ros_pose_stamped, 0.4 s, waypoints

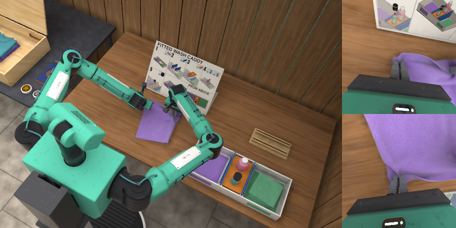R 671 -130 38, -1 0 -100, 0 100 0, 5. L 661 40 37, 56 0 -83, 0 -100 0, 4. Base. Camera -264 -488 1562, 51 21 -84, 46 -89 6
right_pose: {position: {x: 0.6714, y: -0.1300, z: 0.0377}, orientation: {x: -0.001, y: -1.000, z: -0.001, w: 0.006}}
right_gripper: {position: 0.0046}
left_pose: {position: {x: 0.6614, y: 0.0399, z: 0.0370}, orientation: {x: -0.956, y: 0.001, z: -0.292, w: 0.001}}
left_gripper: {position: 0.0042}
base: {forward: 0.0000, left: 0.0000, turn_left: 0.000}

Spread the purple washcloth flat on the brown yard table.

right_pose: {position: {x: 0.6684, y: -0.1313, z: 0.0138}, orientation: {x: -0.001, y: -1.000, z: -0.001, w: 0.003}}
right_gripper: {position: 0.0196}
left_pose: {position: {x: 0.6579, y: 0.0426, z: 0.0170}, orientation: {x: -0.955, y: 0.001, z: -0.295, w: 0.000}}
left_gripper: {position: 0.0192}
base: {forward: -0.0001, left: 0.0000, turn_left: 0.000}
